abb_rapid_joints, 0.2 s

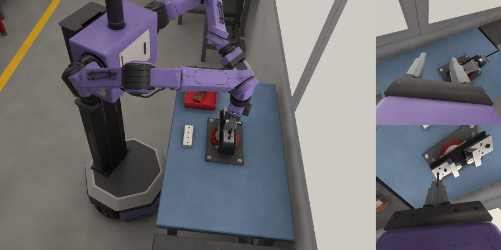R joints 122 6 52 64 -18 -93 66, 586 -43 1069, 1 0 -100, -7 100 0, 4. L joints 109 74 74 135 30 65 47, 531 204 1085, 80 -18 -58, -21 -98 0, 60. Torso joints 773. Base. Camera 761 -841 1980, -26 59 -76, 87 48 7
T_ROB_R: MoveAbsJ [121.8,5.6,51.7,64.0,-17.9,-92.8,66.0], vmax, fine, tool0;
T_ROB_R: g_MoveTo 4.4;
T_ROB_L: MoveAbsJ [108.6,73.8,74.1,134.9,29.9,64.8,47.0], vmax, fine, tool0;
T_ROB_L: g_MoveTo 59.8;
Set_torso [773.0];
Set_base [0.0,0.0,0.0];

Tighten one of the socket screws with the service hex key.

T_ROB_R: MoveAbsJ [125.5,1.7,43.0,64.0,-10.0,-88.3,99.7], vmax, fine, tool0;
T_ROB_R: g_MoveTo 0.4;
T_ROB_L: MoveAbsJ [108.6,73.7,74.1,134.7,30.1,64.6,46.9], vmax, fine, tool0;
